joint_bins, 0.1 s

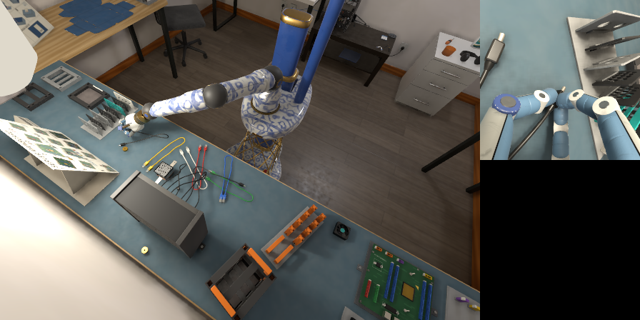R joints 18 75 -52 72 72 15 46, 521 -579 29, 22 -69 -68, -72 -59 36, 3, tips 0 -12 145, 3 2 142, -10 7 146. Torso joints 514. Base. Camera 937 221 953, -49 -18 -85, -45 89 7

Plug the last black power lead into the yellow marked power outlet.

125 120 126 134 125 130 126 0 128 127 128 129 129 129 127 128 129 128 128 128 128
